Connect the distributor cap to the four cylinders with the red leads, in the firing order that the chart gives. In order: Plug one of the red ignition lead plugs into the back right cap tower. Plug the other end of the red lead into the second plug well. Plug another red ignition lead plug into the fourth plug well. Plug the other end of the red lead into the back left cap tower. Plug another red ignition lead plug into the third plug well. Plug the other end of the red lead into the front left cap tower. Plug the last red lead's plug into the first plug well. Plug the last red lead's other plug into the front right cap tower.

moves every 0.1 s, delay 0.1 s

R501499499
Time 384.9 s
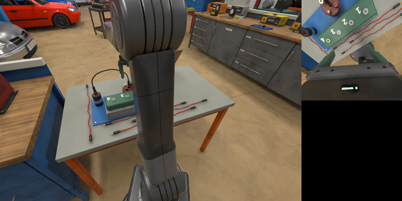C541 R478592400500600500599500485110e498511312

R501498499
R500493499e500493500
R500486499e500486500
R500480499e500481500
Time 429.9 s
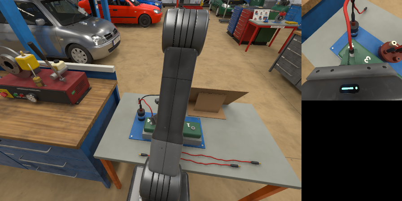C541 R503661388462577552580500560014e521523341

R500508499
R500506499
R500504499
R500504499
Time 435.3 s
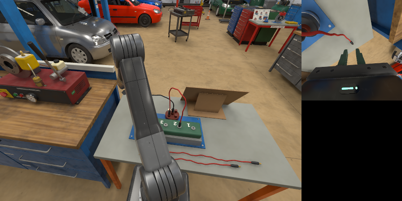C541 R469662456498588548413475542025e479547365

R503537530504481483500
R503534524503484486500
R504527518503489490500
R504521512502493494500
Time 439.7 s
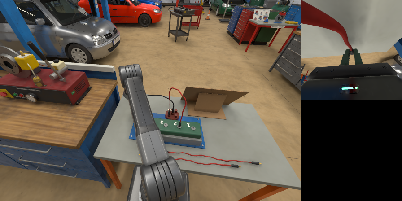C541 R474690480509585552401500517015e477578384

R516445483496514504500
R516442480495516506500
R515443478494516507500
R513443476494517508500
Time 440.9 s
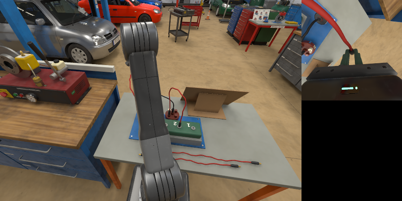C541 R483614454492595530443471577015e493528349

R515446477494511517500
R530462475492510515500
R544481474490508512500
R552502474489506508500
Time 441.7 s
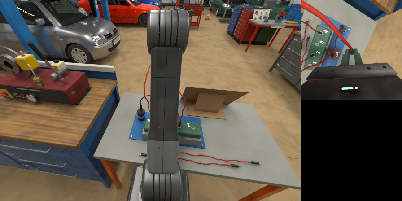C541 R517608433470595508468482593015e512523343

R543537473491503504500
R540538472491503504500
R537540471490503506500
R533542472491504508500
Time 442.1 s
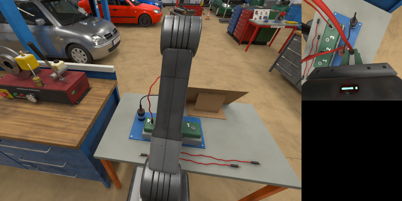C541 R532622423464593498472491596015e519526346

R530545473492505510500
R524548475493506512500
R518549480494507514500
R510546486496507513500
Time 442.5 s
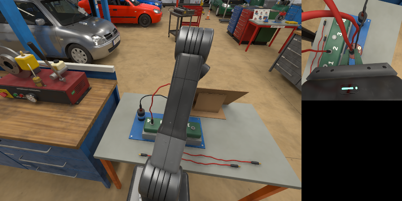C541 R545645412446584491482499598015e536537356

R504541492498506510500
R500533495499504506500
R498524497500502503500
R497515498
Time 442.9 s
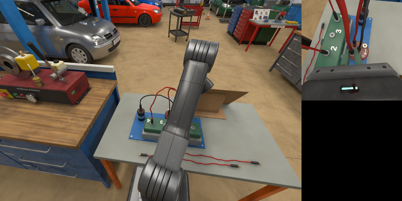C541 R545660409436577493489500599015e543547362

R497508499500500500500
R498503499
hold
hold
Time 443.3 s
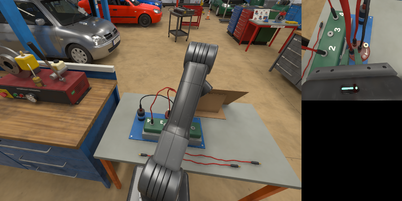C541 R545663409436577493489500599015e544548364

hold
hold
hold
R498499500
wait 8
R499504499
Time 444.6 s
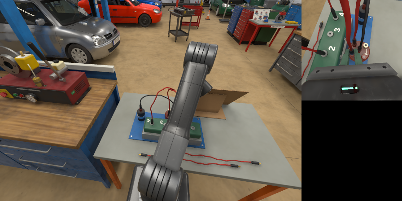C541 R545663409436577493489500599015e544548364

R499509498
R499509498
R500507499
R500506499
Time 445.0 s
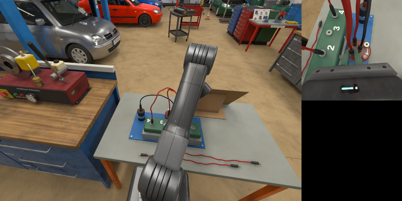C541 R545666409436577493489500599015e544550365

R499505499
R499504499
R499504499
hold
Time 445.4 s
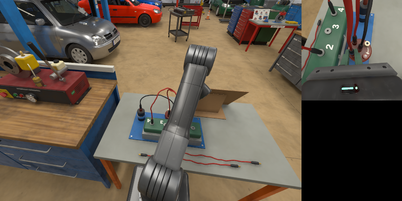C541 R545669409436577493489500599015e545551366

hold
hold
R499505499
R499509499
R499511499
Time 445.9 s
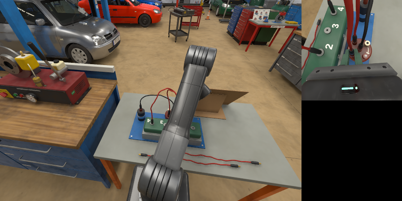C541 R545670409436576493489500599015e545553367

R499511499
R499510499
R499507499
hold
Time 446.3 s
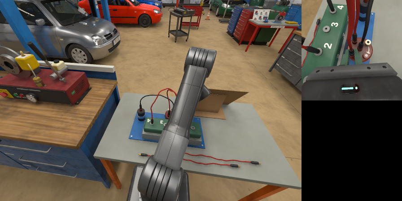C541 R545671410435576493489500599015e546554368

hold
R499502499
R499499499
R499498499
hold
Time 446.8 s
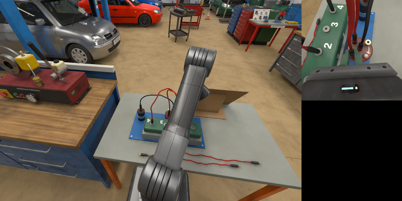C541 R545671409436576493489500599015e546553367

hold
R499498499500500500510
hold
hold
hold
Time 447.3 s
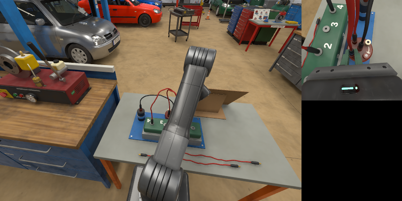C541 R545671409436577493489500599021e545553367

hold
hold
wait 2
R504493500
R511486500
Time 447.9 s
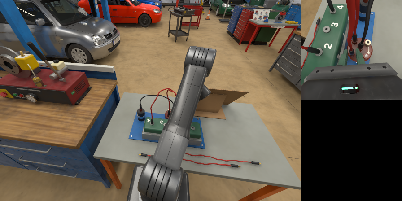C541 R545671409436576493489500599025e545553367

R519478497499502500500
R524474492496506500500
R524478478490514500500
R520486463483521500503
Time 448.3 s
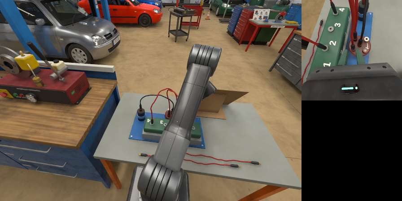C541 R554661407436576494495504600025e549548360

R512494456480525501500
R504498455479526501500
R497500456478526502500
R490500458478526502500
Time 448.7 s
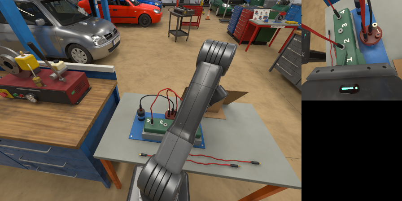C541 R558659389432574496531533589028e554542351

R484500460479526502500
R479500463479526503500
R474501467478526504500
R470502472478526504500
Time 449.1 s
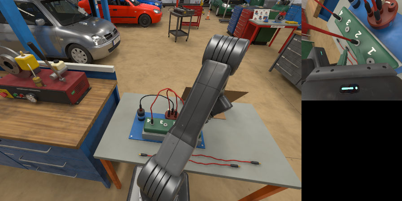C541 R552660374429570500556556561028e554538346

R468503477478525504500
R467503482478525504500
R468506488478526504500
R469509493478526504500
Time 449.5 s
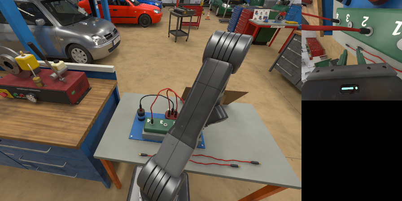C541 R539661364426567506567573514028e552534343

R471511497477525504500
R473513498477525505500
R475515497477526505500
R476516495477525506500
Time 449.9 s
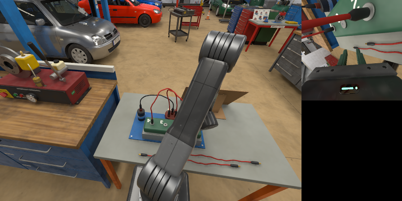C541 R527666363425565512558573464028e551536347

R477516491477525506500
R478516487477524506500
R478515485476524507500
R478514483476524507500
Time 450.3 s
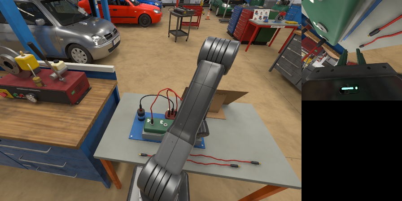C541 R516674358425564518526554420028e554544354

R478514481476523507500
R478514480476522506500
R479513482478520505500
R481511485481516504500
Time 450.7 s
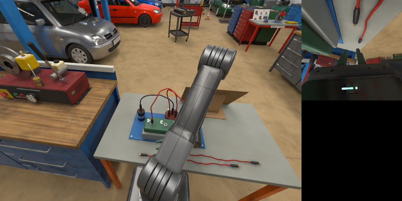C541 R506680351426563521491521403028e557553360

R484510488486512504500
R486510491490509503500
R490508495494505501500
R493505498
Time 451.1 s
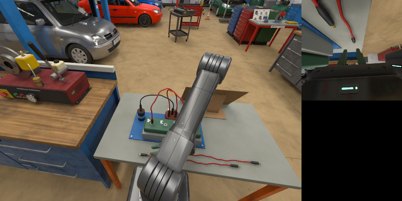C541 R500685347426564521474502403028e559559364

hold
hold
hold
hold
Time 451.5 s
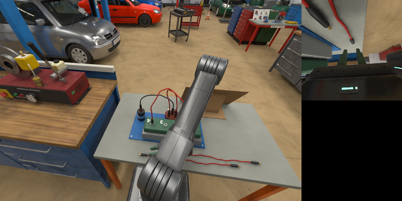C541 R499686346426564521473500404028e558561366

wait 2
R492503501500498500497
R485507503500496500500
R480513504500493499500
R480517503500492499500
R482520501500493499500
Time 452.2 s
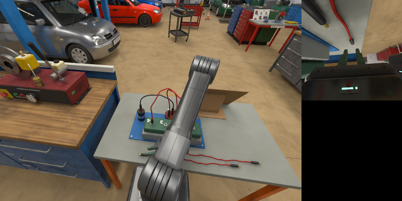C541 R492690348425565515480500402025e549566375

R487521500500494500500
R492517500500496500500
R496512500
R498506499
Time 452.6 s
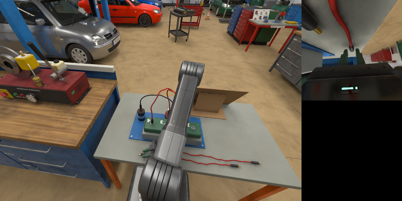C541 R488698348424565509488500401025e544575381

hold
hold
R500499499500500500475
hold
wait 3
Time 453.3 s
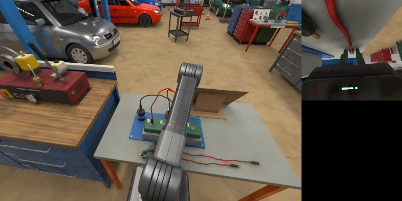C541 R487699348424565509488500401025e544576381

hold
hold
hold
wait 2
R500493500
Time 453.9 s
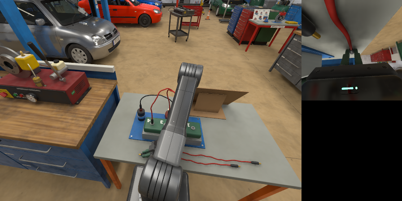C541 R487699348424565509488500401014e544576381

R501485501502499498500
R503478502506495495500
R506476505511491491500
R510479508516487486500
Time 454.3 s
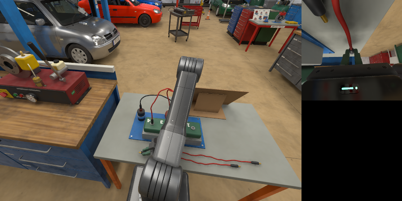C541 R489691350429569510495509401014e540562376

R513483511520483482500
R515485513522481481500
R517485514522481482500
R519481514522481482500
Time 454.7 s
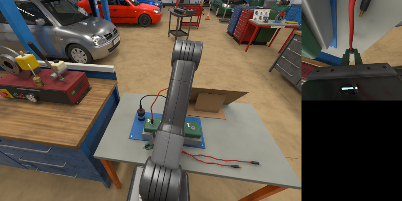C541 R496684355446582517527536411014e531543364

R519476515523482482500
R519473514523482482500
R519471513523482483500
R517471512521481482500
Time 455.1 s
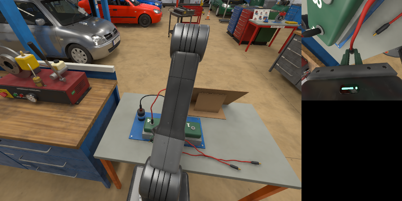C541 R503675361460586531557550434014e528531352

R516472512520481481500
R516474514519481480500
R518475517518481478500
R520477522517481477500
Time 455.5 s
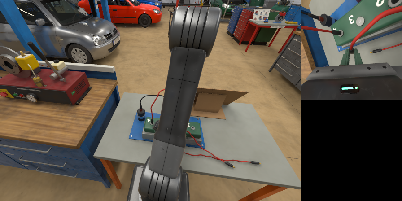C541 R510663367473584547584544469014e525520335

R521479525515481477500
R522483527513482477500
R520488527511484479500
R516497522508489484500
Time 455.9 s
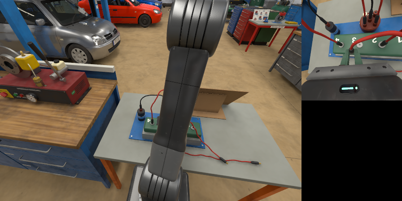C541 R521655380488579560599512504014e523516325

R510505516505493490500
R506508510503496494500
R504508505502498497500
R502506502
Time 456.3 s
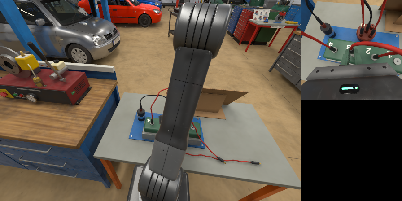C541 R524658384492577563599501511014e528519331

R501503501
R500501500500501499500
R500500499
hold
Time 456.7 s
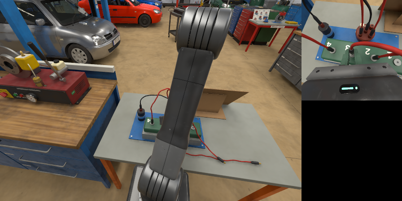C541 R524659385494577563599500511014e529520333

hold
hold
hold
hold
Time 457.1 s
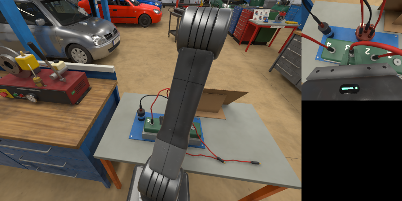C541 R524659385493577563599500511014e529520333

hold
R500505500
R500510500
R500510500
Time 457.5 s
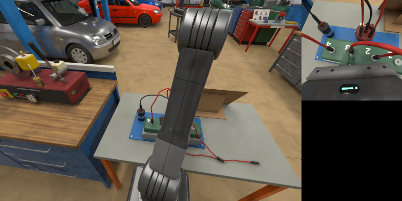C541 R524661385494577563599500511014e532522336

R500507499
R500506498
R500505499
R499505499
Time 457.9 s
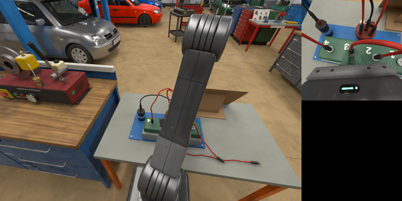C541 R524664385493577563599500511014e535525340

R499504499
R500503500
hold
hold
R500505500500500500500
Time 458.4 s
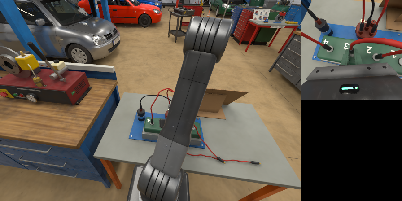C541 R524665385493577563599500511014e536526341

R500510500
R500511500
R500511500
hold
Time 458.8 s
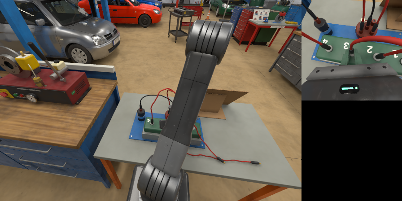C541 R524667385493576564599500511014e540530345

R500507500
hold
hold
R500503500
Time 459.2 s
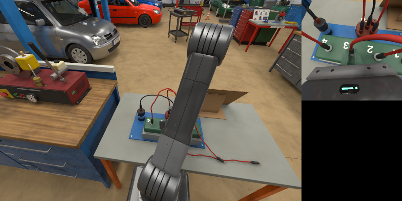C541 R524668385493576565599500511014e540530345

R500499500
R500498500
hold
hold
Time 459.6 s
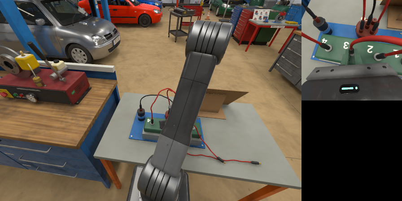C541 R524667385493577563599500511014e538529344

R500498500500500500511
hold
hold
hold
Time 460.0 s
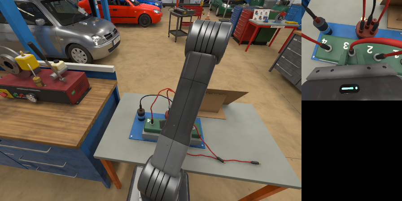C541 R524667385493577563599500511025e538528343

hold
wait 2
R500495495
R500488489
R501480482
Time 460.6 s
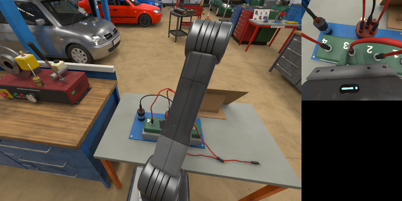C541 R524666384493577563599500511025e537526340

R503477478500499500500
R509484477497496498500
R517495478493493496500
R525505481491491495500
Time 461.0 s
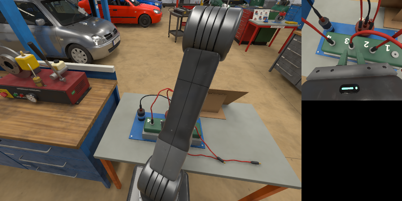C541 R527658375492579561599499515025e531518327

R531511484490490494500
R535512486489490493500
R535511486488490493500
R533510483487490493500
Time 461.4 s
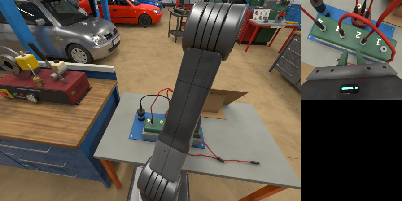C541 R541662368490588547595494530025e532518327

R532508482487490494500
R531507481486491494500
R532507480484492493500
R534508482484493492500
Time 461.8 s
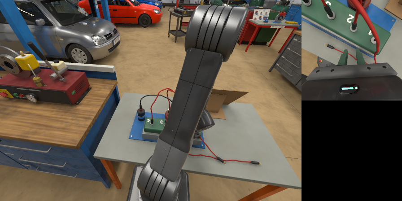C541 R554665360492596528589494545025e534520330

R536509485484493491500
R536510487483492490500
R536511489482492489500
R535513491482492489500
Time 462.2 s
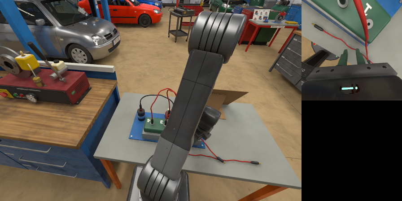C541 R568668354501600507584496554025e538523335

R534514492481491488500
R535514492480490486500
R536513493480490485500
R533513495484491486500
